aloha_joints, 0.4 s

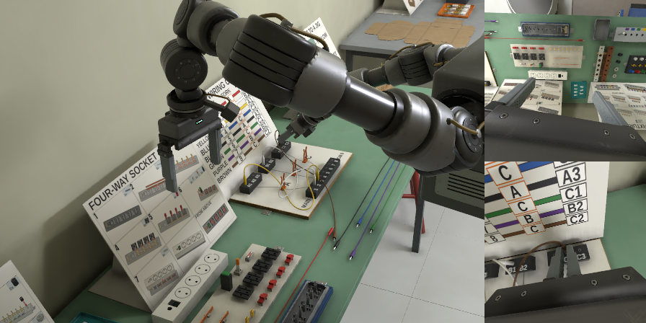R joints 67 26 -94 47 -21 -10 -88, 795 -295 67, 69 14 -71, 20 -98 0, 8. L joints 150 51 -142 103 -83 32 127, 449 471 429, 0 0 -100, 0 100 0, 110. Torso joints 799. Base. Camera -252 1170 998, 56 -67 -49, -78 -62 -5
[2.622, 0.898, -2.483, 1.800, -1.451, 0.561, 2.220, 1.00, 1.174, 0.460, -1.638, 0.819, -0.359, -0.170, -1.536, 0.07, 0.799, 0.000, 0.000, 0.000]

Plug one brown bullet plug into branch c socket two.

[2.618, 0.895, -2.483, 1.796, -1.450, 0.562, 2.219, 1.00, 1.165, 0.444, -1.641, 0.785, -0.350, -0.153, -1.543, 0.00, 0.799, 0.000, 0.000, 0.000]
